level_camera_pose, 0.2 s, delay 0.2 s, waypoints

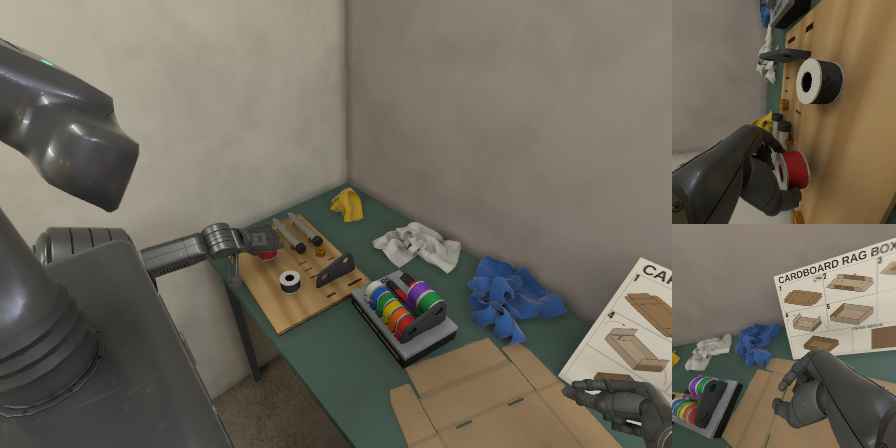R 354 531 274, -52 62 59, 84 26 47, 3, tips 15 33 124, 16 60 125, 6 44 74, -10 40 66, -21 39 60. L -225 672 785, -19 73 66, -96 1 -28, 32, tips 15 -14 124, 15 -80 126, 6 -43 70, -10 -40 62, -21 -40 55. Base. Camera 741, -2 60 80, 100 3 0
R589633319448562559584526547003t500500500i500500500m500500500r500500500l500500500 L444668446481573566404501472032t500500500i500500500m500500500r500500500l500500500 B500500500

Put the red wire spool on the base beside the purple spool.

R589633319448562559584525547004t501500499m500499500r500500499 L464648439495593537405507469017t501476495i502524495m500500495r500499495l500499497 B499501500
